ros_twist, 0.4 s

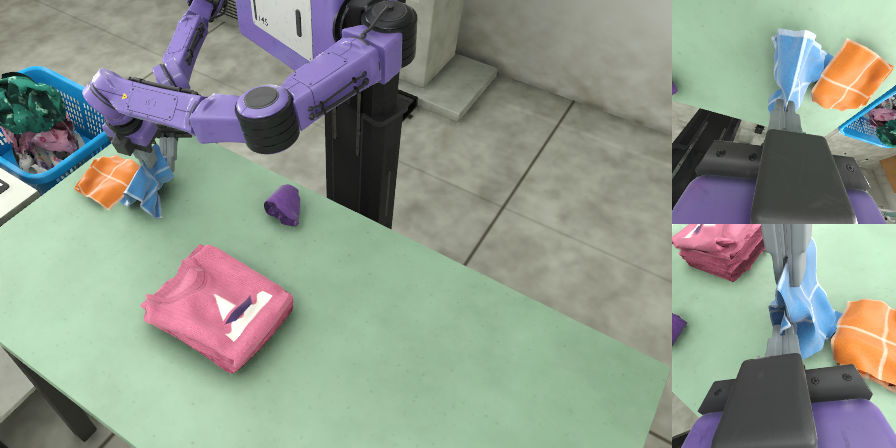R 413 -85 858, 58 64 -50, 74 -67 0, 4. L 458 -65 920, -18 -10 -98, 46 -89 0, 3. Base. Camera 802 919 1835, -43 -48 -76, -74 67 0

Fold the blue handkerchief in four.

right_twist: {linear: {x: 0.000, y: 0.000, z: 0.000}, angular: {x: 0.00, y: 0.00, z: 0.00}}
right_gripper: {position: 0.000}
left_twist: {linear: {x: 0.000, y: 0.000, z: 0.000}, angular: {x: 0.00, y: 0.00, z: 0.00}}
left_gripper: {position: 0.002}
cmd_vel: {linear: {x: 0.000, y: 0.000}, angular: {z: 0.000}}
